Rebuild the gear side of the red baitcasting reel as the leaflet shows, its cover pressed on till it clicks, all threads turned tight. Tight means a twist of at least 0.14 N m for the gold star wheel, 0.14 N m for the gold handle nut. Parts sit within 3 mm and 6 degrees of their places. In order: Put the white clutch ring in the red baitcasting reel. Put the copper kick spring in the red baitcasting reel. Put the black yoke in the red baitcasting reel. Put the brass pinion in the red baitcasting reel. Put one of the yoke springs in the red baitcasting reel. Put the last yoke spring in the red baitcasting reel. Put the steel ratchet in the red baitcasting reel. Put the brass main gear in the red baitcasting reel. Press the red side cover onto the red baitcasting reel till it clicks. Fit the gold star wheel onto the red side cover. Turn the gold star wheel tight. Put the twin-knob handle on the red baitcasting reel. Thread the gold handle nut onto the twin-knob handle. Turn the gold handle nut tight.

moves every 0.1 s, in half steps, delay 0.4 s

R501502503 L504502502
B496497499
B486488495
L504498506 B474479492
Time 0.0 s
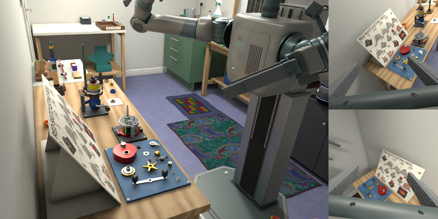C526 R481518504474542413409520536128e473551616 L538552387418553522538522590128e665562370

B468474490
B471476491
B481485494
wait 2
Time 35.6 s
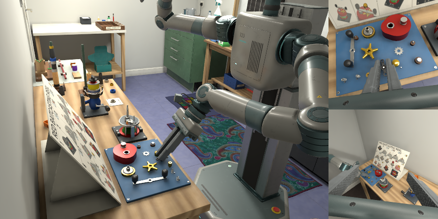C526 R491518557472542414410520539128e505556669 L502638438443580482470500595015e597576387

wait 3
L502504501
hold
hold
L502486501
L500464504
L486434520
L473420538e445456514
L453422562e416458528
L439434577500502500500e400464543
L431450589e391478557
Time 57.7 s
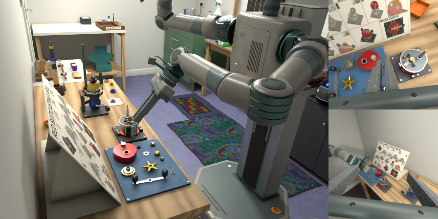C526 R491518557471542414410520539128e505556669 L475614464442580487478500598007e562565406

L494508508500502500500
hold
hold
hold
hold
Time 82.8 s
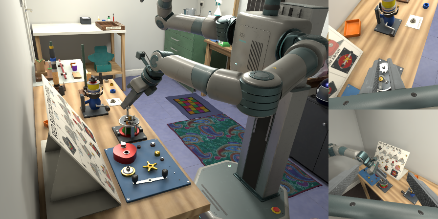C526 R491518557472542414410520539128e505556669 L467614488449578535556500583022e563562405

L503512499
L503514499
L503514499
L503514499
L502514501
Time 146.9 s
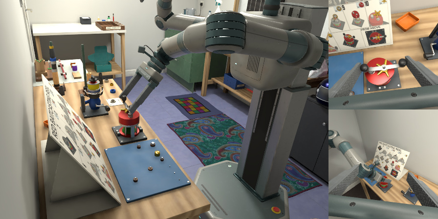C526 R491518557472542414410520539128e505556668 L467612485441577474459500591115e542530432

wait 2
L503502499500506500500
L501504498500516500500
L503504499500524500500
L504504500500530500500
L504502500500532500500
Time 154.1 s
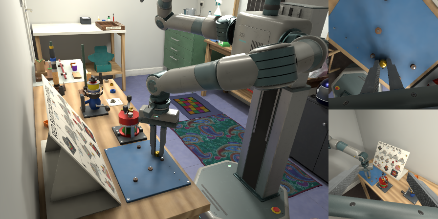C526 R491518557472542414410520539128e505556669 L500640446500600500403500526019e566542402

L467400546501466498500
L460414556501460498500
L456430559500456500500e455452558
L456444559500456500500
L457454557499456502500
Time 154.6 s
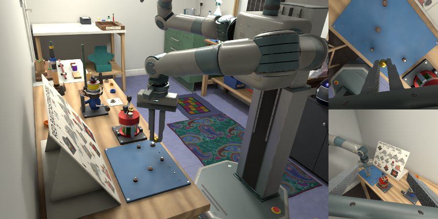C526 R491518557472542414410520539128e505556669 L497622450500600500401500515019e565532406

L459464558499456502500
L458470560499456502500
L458478560502456501500
L456484559502456501500
L456490559502456501500
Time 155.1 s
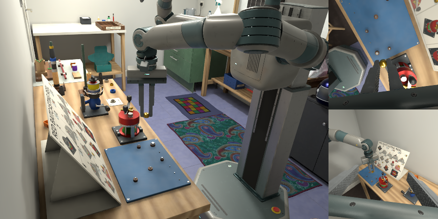C526 R491518557472542414410520539128e505556669 L487607463501600500402501482019e555523418

L456498559499456502500
L458510560499458502500
L463524555499460502500
L472534540501470503500
L484540524502482501500
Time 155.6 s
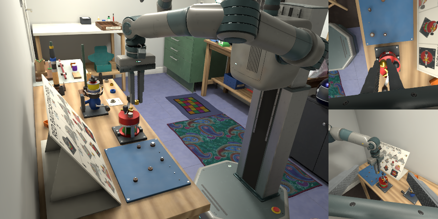C526 R491518557472542414410520539128e505556668 L476603477501600500414501449019e545521432

L494530508
L499516502500498500500
hold
hold
hold
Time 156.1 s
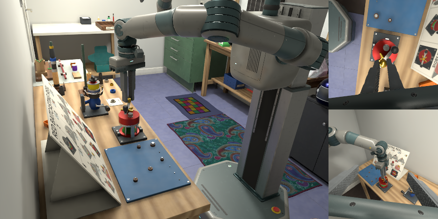C526 R491518557472542414410520539128e505556668 L469609486500600500428501430019e539525441

L503500499
hold
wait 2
L504500497
hold
hold
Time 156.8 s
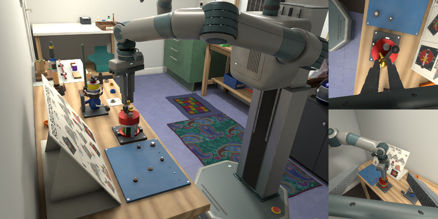C526 R491518557472542414410520539128e505556668 L469610486500600500429500430019e539525441

L503500499
hold
L502500501
L501500503
L499500502
hold
L502504501
L503508499
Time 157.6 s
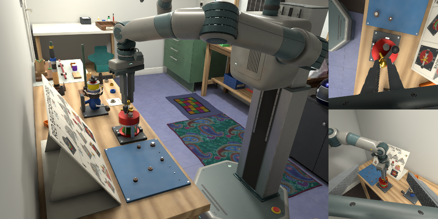C526 R491518557472542414410520539128e505556668 L469610486500600500429500430019e539525441

L503512499
L503514499
L503512499
hold
hold
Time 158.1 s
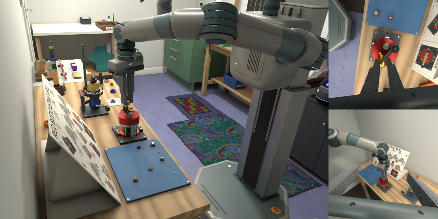C526 R491518557472542414410520539128e505556668 L468611487500600500429500430019e539526442

hold
L503504499
L503506499500506500500
L503506499500544500500
L504502500500586500500
L503502499500616500500
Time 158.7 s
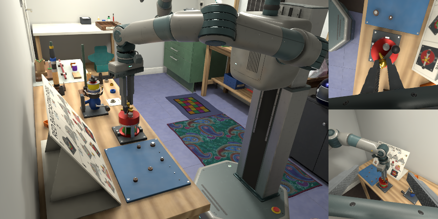C526 R491518557472542414410520539128e505556668 L468612487500600500429500430019e538527442

L503502499500624500500
L503502499502626501500
L503502499502628501500
L503502499500628500500
L500502500500628500500
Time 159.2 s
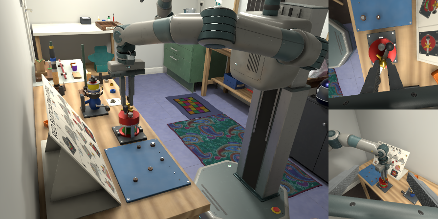C526 R491518557472542414410520539128e505556668 L469613487501600500403501475019e538530440

L500502500500628500500
L500502500502628501500
L500502500502628501500e498510499
L500502500502628501500
L500502500502628501500
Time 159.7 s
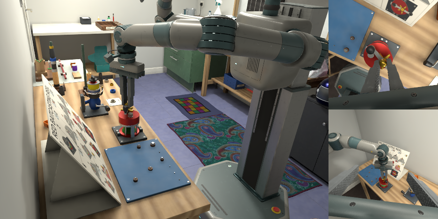C526 R491518557472542414410520539128e505556668 L469613486501600499426501567019e538535439

L499502502502628501500
L499504502502628501500
L499504502502628501500
L499504502502628501500
L499504502502630501500
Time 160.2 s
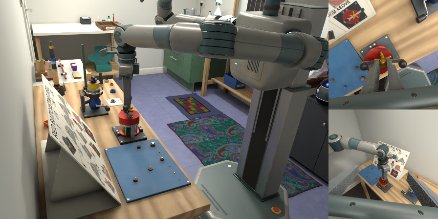C526 R491518557472542414410520539128e505556668 L469613486501600499525501597019e538537438

L500504504502630501500
L500504504502628501500
L500504504502628501500
L500504504503628499500
L502504505503628499500
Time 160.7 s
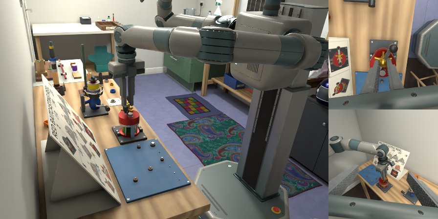C526 R491518557472542414410520539128e505556668 L469613486500600499591500541019e538540437

L503504504503628499500
L503504504502628501500e500502500
L503504504502628501500
L503504504500628500500
L503504504500628500500
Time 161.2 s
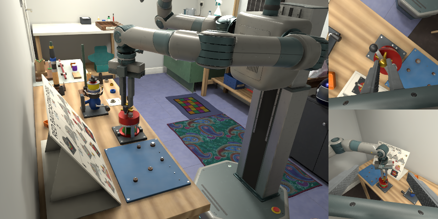C526 R491518557472542414410520539128e505556668 L468613486500600500584500446019e538543437

L503504504501630498500
L504504502501622498500
L504504502501584498500
L504504502502542501500
hold
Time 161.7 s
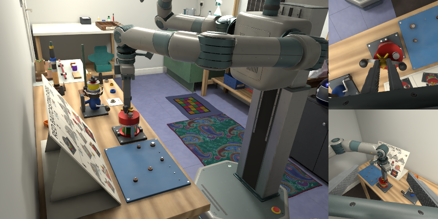C526 R491518557472542414410520539128e505556668 L468613486500600500501500400019e538544437

hold
hold
L504504502500500500510
L504504502500500500508
hold
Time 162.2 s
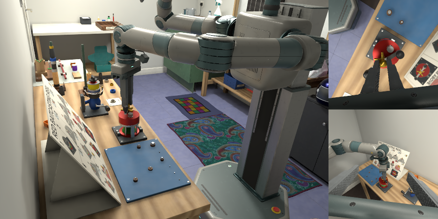C526 R491518557472542414410520539128e505556668 L468613486500600500454500411019e538545437

L503500499
L503500499502490501500
L503500499502452501500
L503500499500410500500
L503500499500380500500
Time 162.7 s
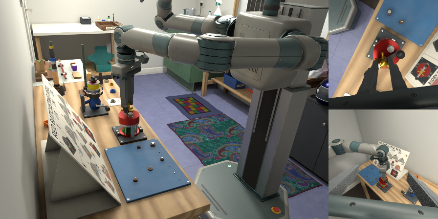C526 R491518557472542414410520539128e505556668 L468613487500600500454500411027e538545437

L503500499500368500500
L503500499500366500500
L503500499500366500500
L503500499500366500500e500484504
L503502499500366500500
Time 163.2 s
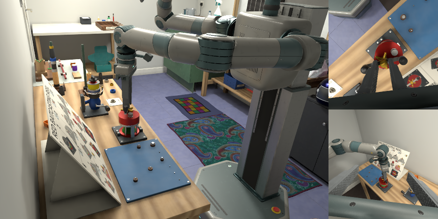C526 R491518557472542414410520539128e505556668 L468613487500600500507500400027e538544437

L503500499500366500500
L503502499500366500500
L503500499499364502500
L503500499499364502500
L503500499499366502500
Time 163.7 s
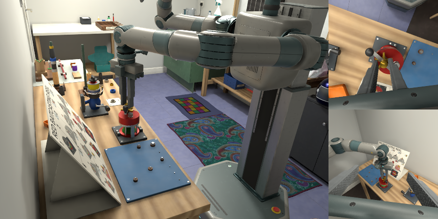C526 R491518557472542414410520539128e505556668 L468613487500600500590500456027e538542437

L503500499502366501500
L503502499502366501500
L503502499500366500500
L503502499500366500500
L503500499500366500500e497480510
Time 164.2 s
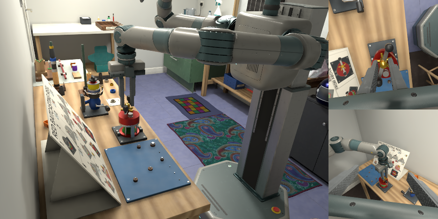C526 R491518557472542414410520539128e505556668 L468613487500600499583500556027e538540437

L503500499499366502500
L503498499499366502500
L504500500500366500500
L503500499500366500500
L503502499500366500500
